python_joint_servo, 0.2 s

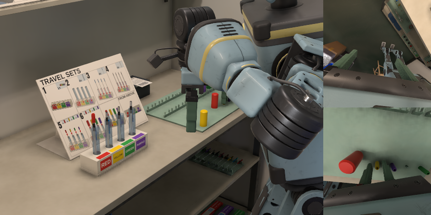R joints 82 113 -119 104 86 -43 5, 116 -630 31, 0 0 -100, -24 -97 0, 28. L joints 118 76 -77 134 -66 108 -118, 280 324 381, 0 0 -100, 0 -100 0, 110. Torso joints 502. Base. Camera 298 1267 807, 5 -92 -40, -100 -5 1
right.servo_j([1.438, 1.965, -2.076, 1.812, 1.503, -0.758, 0.082])
right.gripper.move(0.028)
left.servo_j([2.058, 1.319, -1.336, 2.333, -1.148, 1.884, -2.051])
left.gripper.move(0.110)
torso.move(0.502)
base.move(0.000, 0.000, 0.000)

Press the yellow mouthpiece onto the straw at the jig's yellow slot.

right.servo_j([1.436, 1.961, -2.082, 1.809, 1.501, -0.749, 0.086])
